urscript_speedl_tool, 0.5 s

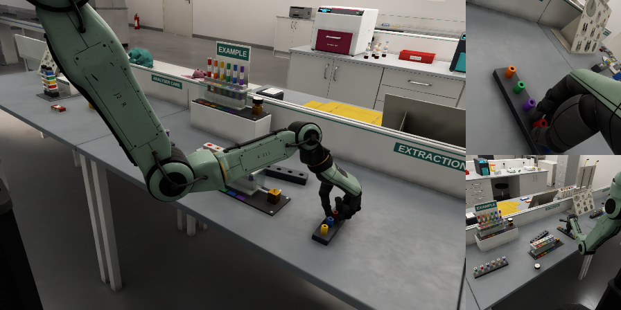R 317 544 749, 0 100 -1, 99 0 -11, 10, tips 20 40 148, 31 68 150, 8 71 150, -13 48 80. Base. Camera 587, 2 45 89, 100 -5 0

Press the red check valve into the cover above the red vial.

speedl(in_tool([0.001, -0.002, -0.041, 0.00, 0.00, 0.00]), a=5)
rq_move(255)
set_thumb([0.002, 0.030, -0.009])
set_index([-0.004, -0.018, -0.005])
set_middle([0.000, -0.014, -0.006])
set_ring([0.000, 0.000, -0.009])
set_base([0.000, 0.000, 0.000])
